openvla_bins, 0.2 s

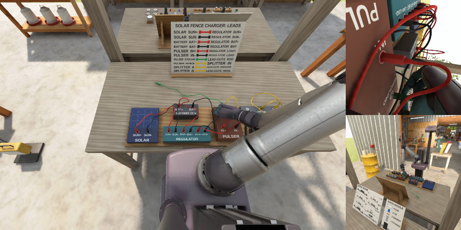R 273 -36 822, -1 -41 91, -100 0 -1, 0, tips 14 35 107, 18 56 110, 6 44 63, -10 43 56, -22 42 51. Base. Head 0 62. Camera 1642, 0 -47 -88

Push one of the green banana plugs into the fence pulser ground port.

129 129 130 128 128 128 0 128 128 128 128 128 128 128 128 128 128 128 128 128 128 128 128 128 128 128 128
